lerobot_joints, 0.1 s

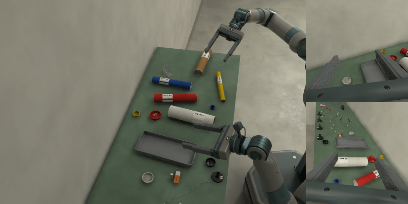R joints 38 80 -13 130 -79 50 -8, 542 -295 312, 62 66 -43, 76 -64 11, 99. L joints 49 33 -12 116 -128 74 9, 737 216 317, 82 -50 -28, -52 -86 0, 97. Torso joints 662. Base. Camera 845 881 1208, 3 -70 -72, -100 3 -7
{"right_j1.pos": 37.8, "right_j2.pos": 80.3, "right_j3.pos": -13.1, "right_j4.pos": 129.6, "right_j5.pos": -79.1, "right_j6.pos": 49.8, "right_j7.pos": -7.7, "right_grip.pos": 77, "left_j1.pos": 49.3, "left_j2.pos": 32.5, "left_j3.pos": -11.9, "left_j4.pos": 116.0, "left_j5.pos": -127.6, "left_j6.pos": 74.3, "left_j7.pos": 8.7, "left_grip.pos": 76, "t1.pos": 661.6, "forward.pos": 0.0, "left.pos": 0.0, "turn_left.pos": 0.0}

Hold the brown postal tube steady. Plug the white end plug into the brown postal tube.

{"right_j1.pos": 26.1, "right_j2.pos": 93.2, "right_j3.pos": -17.5, "right_j4.pos": 121.3, "right_j5.pos": -55.8, "right_j6.pos": 39.1, "right_j7.pos": -38.1, "right_grip.pos": 73, "left_j1.pos": 48.5, "left_j2.pos": 31.2, "left_j3.pos": -14.9, "left_j4.pos": 108.3, "left_j5.pos": -128.7, "left_j6.pos": 71.6, "left_j7.pos": 4.0, "left_grip.pos": 72, "t1.pos": 661.5, "forward.pos": 0.1, "left.pos": 0.1, "turn_left.pos": 0.0}
